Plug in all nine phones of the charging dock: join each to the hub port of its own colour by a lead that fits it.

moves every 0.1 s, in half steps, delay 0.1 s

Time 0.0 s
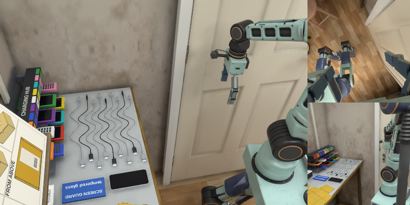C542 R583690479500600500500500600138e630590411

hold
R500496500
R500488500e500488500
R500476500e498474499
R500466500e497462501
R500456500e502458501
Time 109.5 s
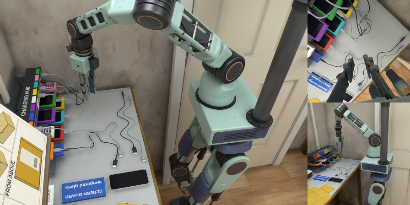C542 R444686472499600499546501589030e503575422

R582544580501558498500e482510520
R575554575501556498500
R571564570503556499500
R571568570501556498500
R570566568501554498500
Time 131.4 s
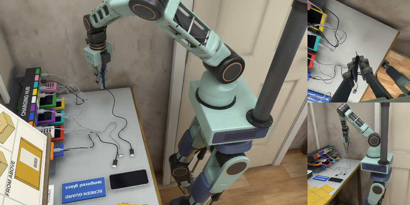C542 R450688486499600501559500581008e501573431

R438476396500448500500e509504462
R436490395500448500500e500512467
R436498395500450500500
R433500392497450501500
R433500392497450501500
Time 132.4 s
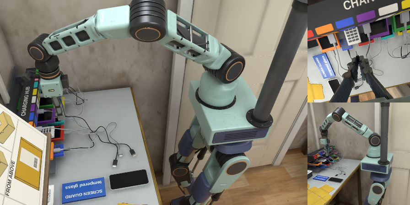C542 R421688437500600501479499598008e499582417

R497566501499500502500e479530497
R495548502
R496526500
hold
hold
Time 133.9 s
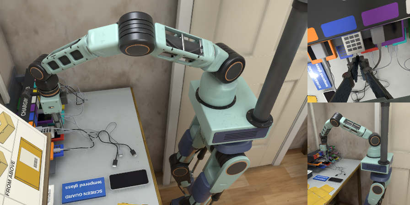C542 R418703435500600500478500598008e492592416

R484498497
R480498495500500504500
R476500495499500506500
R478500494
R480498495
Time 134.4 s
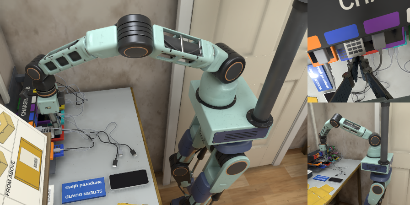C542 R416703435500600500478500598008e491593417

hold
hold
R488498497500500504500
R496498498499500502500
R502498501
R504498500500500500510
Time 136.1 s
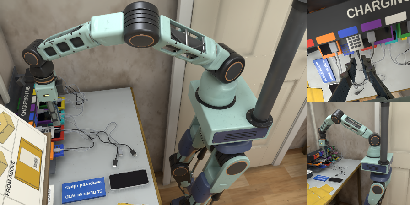C542 R417688435500600500479500598018e496585418

R565468504499466502500
R588490506498452504500
R599510506498444504500
R603520506498442504500
R605524507498440504500
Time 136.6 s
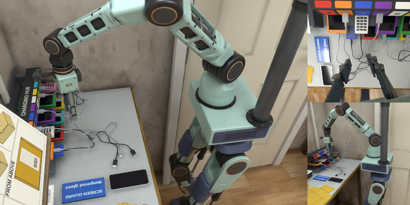C542 R434682437497600498447500585048e511569420

R603528506496440503500
R599532506496442500500e539466536
R592542505496442500500
R584554504496442500500
R579564506496442500500
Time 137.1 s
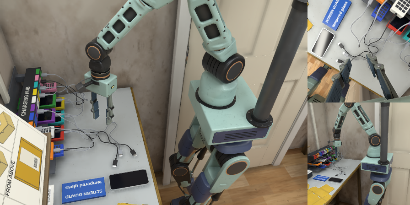C542 R462690439496600493410499544048e523557431

R573570505496442500500
R571572504496444500500
R560562504496450500500
R547548504496460498500
R534534503496472498500
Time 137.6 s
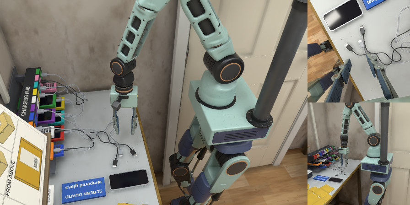C542 R481708440500599488400499494048e516559442

R517518501498486499500
hold
hold
hold
R502508492500492500477
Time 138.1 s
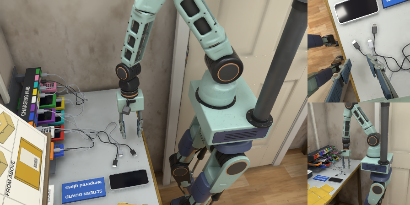C542 R486713441503599487402500481048e512561445

R502518481500480500500
R502526472500470500500e475520486
R502532468500466500500e471524482
R504536467500464500500
R503536470500466500500
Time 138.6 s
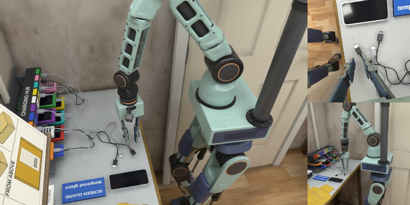C542 R486718436505599488408500462025e507565443

R502534481500480500500
R500532491499492502496
R500520500
R500508500500500500476
hold
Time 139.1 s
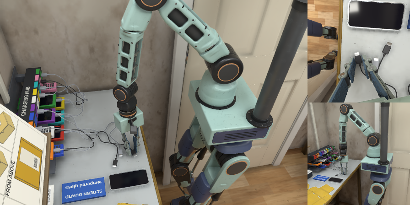C542 R487727431507599489415500447021e500571442

hold
hold
hold
hold
R499478502500502500500
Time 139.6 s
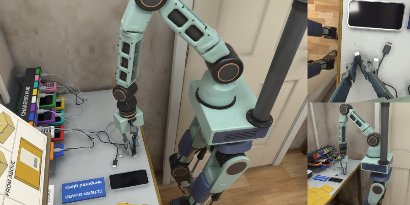C542 R487727431507599489415501447016e500572442

R492452503500508500500
R471428511500526500500
R447420519500546500500
R431414525500558500500e556464480
R426410525500562500500e550470479
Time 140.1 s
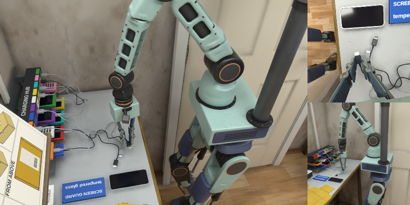C542 R481713433505599487407500464016e511563440

R425410524500564500500e543476484
R419416526500566500500
R413430530500564500500
R403444532500564500500
R396458533500566500500
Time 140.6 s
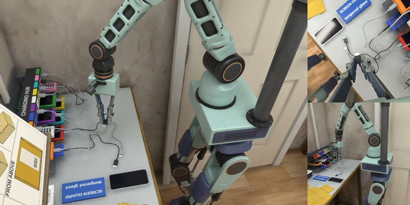C542 R460690440497599486403500523016e520557436

R391470535500566500500
R388476536502564501500e447542476
R388480536502564501500e443550476
R387484534501564503500e438558482
R391494535501562503500e437564488
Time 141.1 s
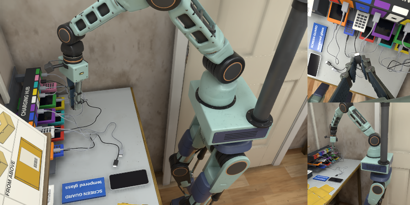C542 R430681449491599491433500575016e507567431

R396504533501560503500
R410514527499552502500
R434522513499536502500
R459522503500516504500
R481514498
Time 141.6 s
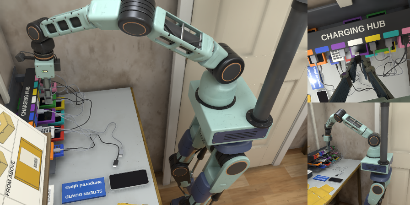C542 R405683456488599497476500597016e491585430

hold
R500500500500500500500
hold
hold
hold
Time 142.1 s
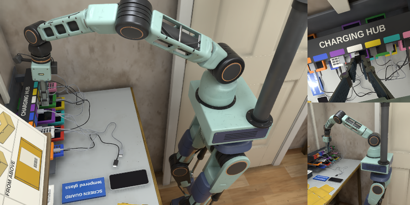C542 R402685456486599497478500598016e490587430

R500500500
R496500500
R494500499
R492502498
R490500498499502502500
R486500496
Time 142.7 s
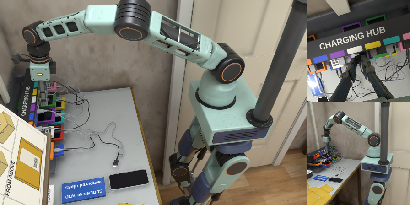C542 R401685456486599497478500598016e489588430

R484502497
R482502496
R478502496499500506500
R474502494
R472502494
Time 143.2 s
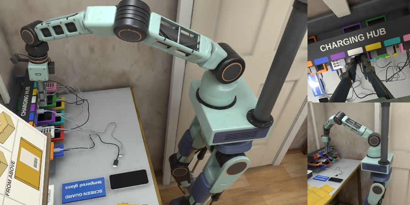C542 R400685455487599497479500598016e488590431

R472502494
hold
hold
R487500499500500504500
R496500500501500503500
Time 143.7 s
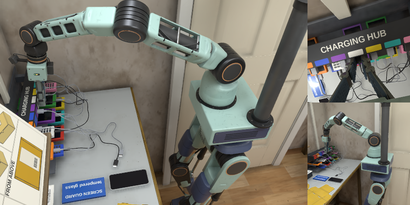C542 R399685455487599497479500598016e487591431

R500500500
R504500502500500500510
R504500502500500500509
hold
hold
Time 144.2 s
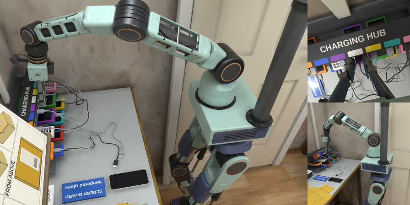C542 R400685455486599497479500598026e488589431

R501498498
R507482499500498500500
R520464494500492500522e518474491
R551470480500480500500
R583492464500466500500
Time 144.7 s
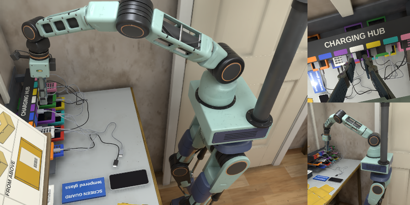C542 R403680454486599497474500597029e491586430

R603502455500458500500
R609504456501454498500
R612508453501452498500
R610514454501454498500e566448500
R610520452499454497500e561456502
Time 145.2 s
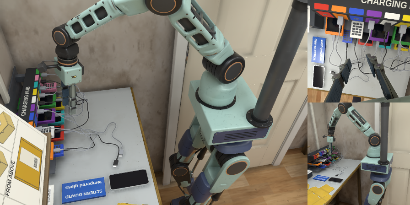C542 R431681443488599492438499579047e509567428

R608522453499454497500
R608526453501454498500
R604530456501454498500
R591550461501452498500
R577574467501450498500
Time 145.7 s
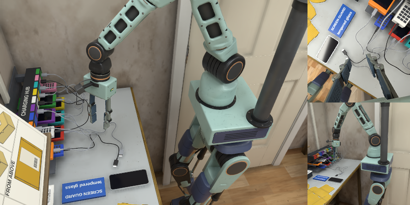C542 R461689431492599488411499545047e525556431

R555592477499454497500
R535594486499460497500
R524580491499468497500e438538500
R514554493500478500500
R507526494
